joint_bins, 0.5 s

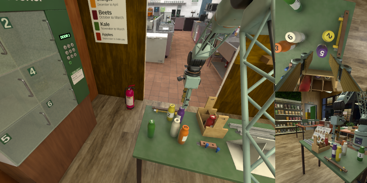R joints -5 40 97 -1 44 -88, 832 62 219, 0 -1 -100, 100 5 -1, 58. Torso joints 147. Base. Camera 65 232 814, 79 20 -57, 24 -97 0

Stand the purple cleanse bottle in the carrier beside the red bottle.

127 128 127 128 129 128 85 128 128 128 128
